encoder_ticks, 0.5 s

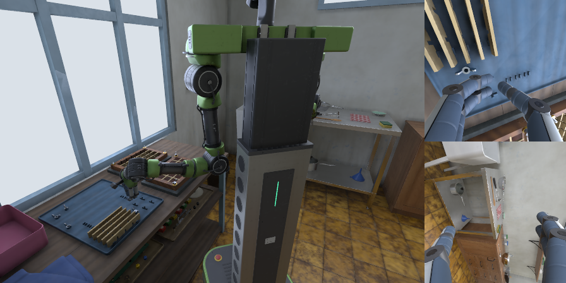R joints 48 2 131 0 -99 0, 431 -609 307, 65 -71 -28, 18 -21 96, 126, tips 0 -75 146, 12 74 147, -12 74 147. L joints 101 -14 118 51 -80 115, 134 575 82, 23 15 -96, 80 53 27, 7, tips 0 13 146, 12 -12 147, -12 -11 147. Torso joints 620. Base. Camera -769 393 721, 89 -22 -40, -24 -97 -1
2594,2076,3538,2051,916,2047,126,0,-75,146,12,74,147,-12,74,147,3192,1889,3396,2623,1140,3358,7,0,13,146,12,-12,147,-12,-11,147,620,0,0,2048

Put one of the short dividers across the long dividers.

2593,2075,3539,2050,916,2048,126,0,-75,146,12,74,147,-12,74,147,3192,1890,3395,2624,1139,3357,8,0,13,146,12,-12,147,-12,-11,147,619,28,-14,2203
